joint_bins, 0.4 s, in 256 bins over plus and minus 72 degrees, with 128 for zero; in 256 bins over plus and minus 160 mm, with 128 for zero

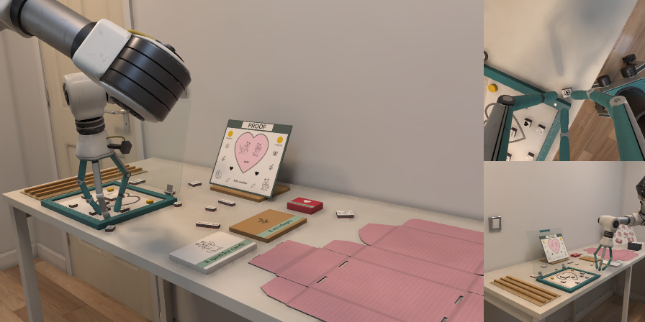R joints -51 47 26 138 -136 81 77, 212 -344 49, 18 -3 -98, -55 83 -12, 28, tips 0 -20 200, 18 10 200, -17 11 200. Torso joints 498. Base. Camera -802 -563 394, 97 -10 -23, -11 -99 -4

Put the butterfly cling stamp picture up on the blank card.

136 153 114 119 143 124 87 40 128 128 128 128 128 128 128 128 128 128 128 128 128
